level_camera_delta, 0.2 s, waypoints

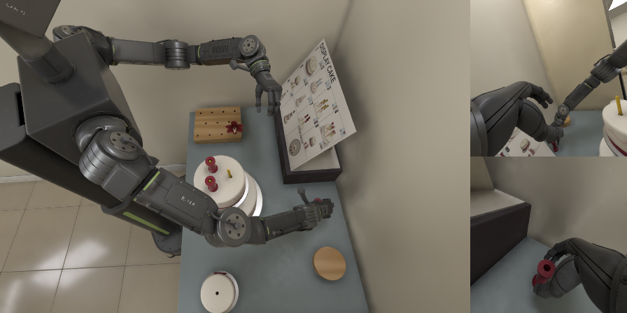R 261 905 250, -3 92 38, 100 0 7, 44, tips 13 11 105, 20 67 106, 5 67 105, -8 34 55, -18 33 50. L 52 572 454, -9 76 -64, -58 48 65, 44, tips 13 -11 105, 20 -68 106, 5 -67 105, -8 -34 55, -18 -33 50. Base. Camera 953, -6 89 46, 100 7 0

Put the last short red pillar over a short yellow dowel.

R500506500500500500499t500500500m500500500r500500499l500500500 L500500500500500500501t500500500i500500500m500500500r500500500l500500500 B500500500
